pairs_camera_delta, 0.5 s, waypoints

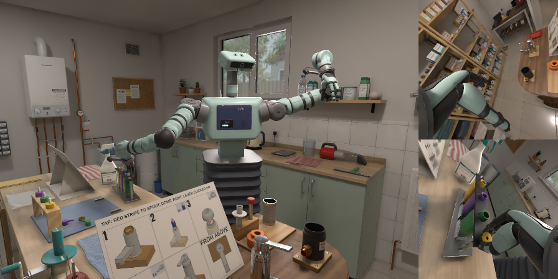R -437 205 1358, 0 98 17, 0 -17 98, 18, tips 9 24 104, 16 53 106, 3 55 105. L 518 -177 1075, 0 99 17, -9 -17 98, 81, tips 13 10 103, 18 -89 104, 3 -90 105. Base. Camera 571, -1 -99 -17

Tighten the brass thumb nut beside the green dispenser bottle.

R: position x=+1 y=+0 z=+2 rotation rx=-0.1 ry=+32.6 rz=+5.2 grip=-18 thumb thumb_x=+8 thumb_y=+29 thumb_z=-12 index index_x=+0 index_y=-18 index_z=-7 middle middle_x=+1 middle_y=-14 middle_z=-6 | L: position x=-2 y=-1 z=+2 rotation rx=-0.1 ry=+0.0 rz=-0.1 | base forward=+0 left=+0 turn_left=+0.0
